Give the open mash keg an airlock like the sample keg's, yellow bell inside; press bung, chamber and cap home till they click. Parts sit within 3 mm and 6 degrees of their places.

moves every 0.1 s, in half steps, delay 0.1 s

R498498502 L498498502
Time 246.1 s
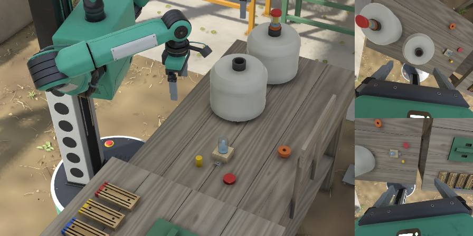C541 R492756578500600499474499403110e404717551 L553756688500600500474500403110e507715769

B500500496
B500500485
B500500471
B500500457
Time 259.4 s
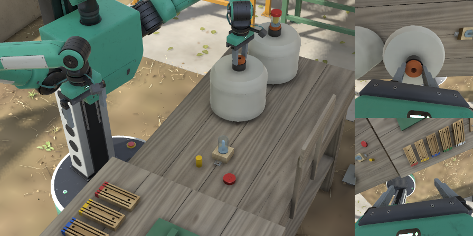C541 R426756549500600499430499428110e336717568 L549808681501600499431500428043e543759774

hold
hold
hold
L498494502500500500516
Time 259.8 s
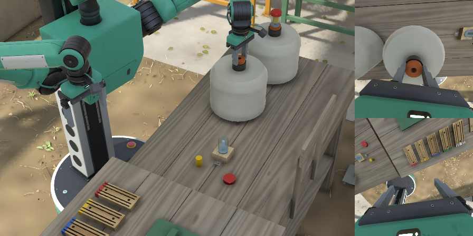C541 R426756549500600499430499428110e335716568 L549808681500600499431500428043e543759774

hold
L498496502502500502500
hold
L498498500
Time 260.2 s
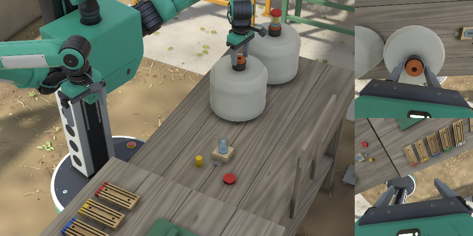C541 R426756549500600499430499428110e335716568 L549807681500600500431500428059e543759774

L498484502
L498468498
L492450483e504470477
L486442461500500500503e505448459
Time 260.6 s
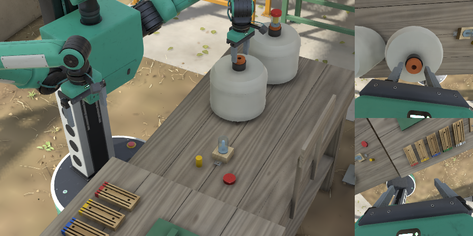C541 R426756549500600499430499428110e335716568 L548801679500600500431500428059e543756772

L478464432
L474496408
L471520403
L471534405e517466403
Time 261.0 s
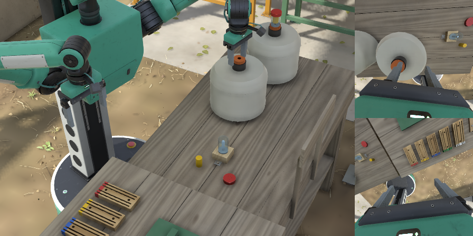C541 R426756549500600499430499428110e336716568 L543798661500600501431500428062e547745754

L471542407e513472402
L472546409e513484400
L472550411e511494400
L472554413e509500400
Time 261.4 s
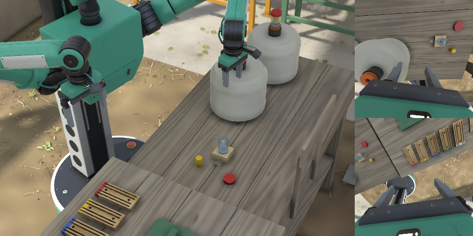C541 R426756549500600499430499428110e335717568 L538807643500600501431500428062e549741738

L474556414e505508401
L476560416498500498500e501514401
L477564420e499522403
L477564424e498528408
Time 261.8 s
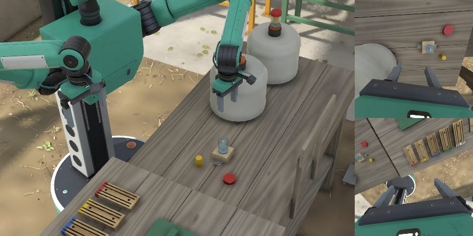C541 R426756549500600499430499428110e335717568 L531822622500600501431501428062e549743710

L481562436e495530422
L486556451e495530436
L493544471e497526458
L496532484e499518476
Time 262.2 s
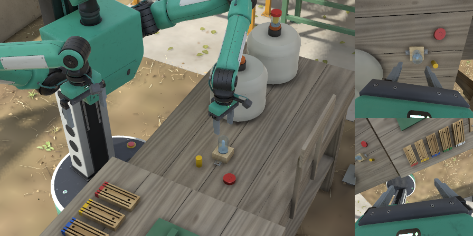C541 R426756549500600499430499428110e335717568 L528834610500600501431500428062e548748696

L498518496
hold
hold
hold
L502508496
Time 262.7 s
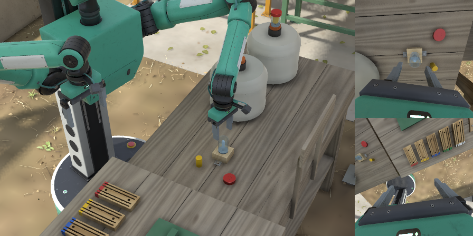C541 R426756549500600499430499428110e335717568 L528836609500600500431500428062e548749695

L503522494
L502540496
L502550498
L500542502
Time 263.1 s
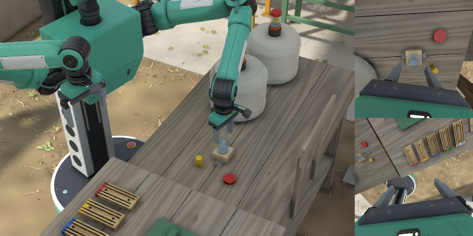C541 R426756549500600499430499428110e335717568 L528843608500600500431500428062e549754692

L500526502
L500512502
hold
hold
